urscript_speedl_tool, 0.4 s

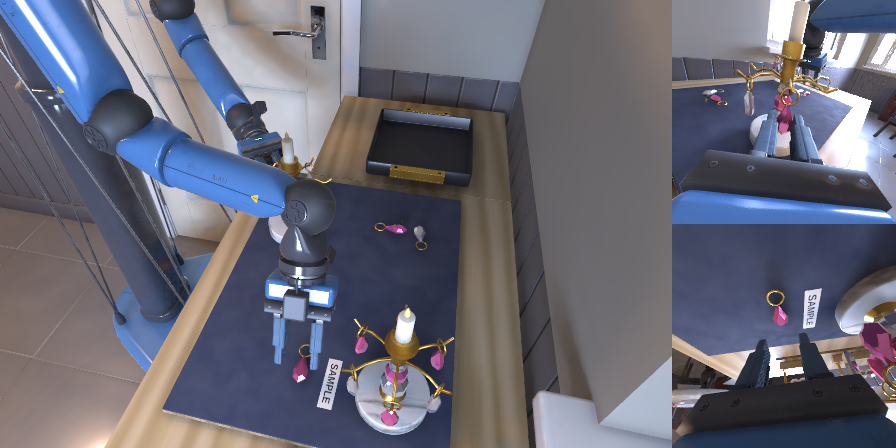R -58 594 323, -9 87 -49, 98 0 -18, 42. L -122 576 711, 45 7 -89, -89 0 -45, 21. Base. Camera 668, 0 71 71, 100 0 0

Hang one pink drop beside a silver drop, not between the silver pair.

speedl(in_tool([0.000, 0.000, 0.000, 0.00, 0.00, 0.00]), a=5) # right
rq_move(142) # right
speedl(in_tool([-0.003, 0.000, 0.001, 0.00, 0.00, 0.00]), a=5) # left
rq_move(151) # left
set_base([0.000, 0.000, 0.000])
